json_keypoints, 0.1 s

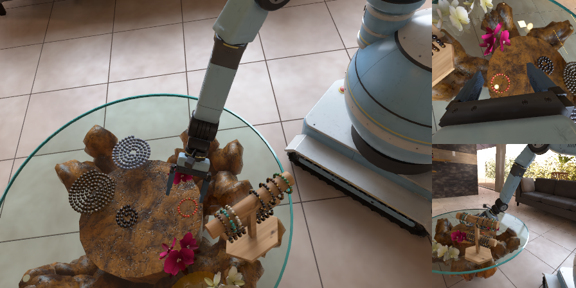R 360 826 114, -15 70 -70, 81 49 33, 94. Camera -111 1089 1127, 42 -38 -83, -77 -63 -10
{"arm": {"points": [377.5, 741.5, 197.7, 313.8, 797.5, 95.5, 405.6, 853.8, 132.7]}}

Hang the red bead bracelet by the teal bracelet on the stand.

{"arm": {"points": [393.7, 733.3, 170.6, 317.5, 796.8, 82.2, 421.9, 840.0, 96.6]}}
